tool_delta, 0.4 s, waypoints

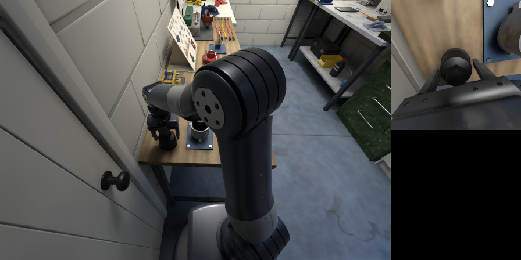R -120 541 394, 0 100 0, 100 0 7, 81. Base. Camera 597, 0 78 62, 100 0 0

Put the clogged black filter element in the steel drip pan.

R501506416500500502500 B500500500
